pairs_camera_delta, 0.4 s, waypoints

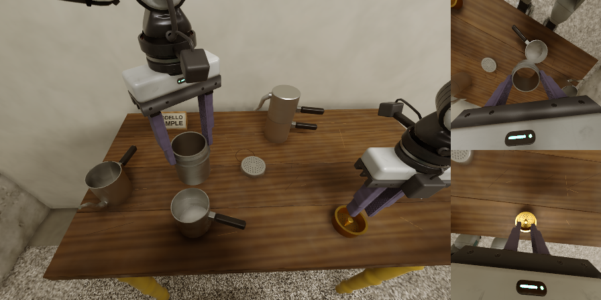R 288 125 413, 0 69 73, 100 0 0, 26. L -71 -6 388, 0 68 74, -79 45 -41, 74. Base. Camera 467, 0 -69 -73

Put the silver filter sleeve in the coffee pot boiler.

R: position x=+0 y=+0 z=+0 rotation rx=+0.1 ry=+0.0 rz=+0.0 | L: position x=-3 y=+48 z=-44 rotation rx=-0.4 ry=-11.2 rz=-11.7 grip=-10 | base forward=+0 left=+0 turn_left=+0.0
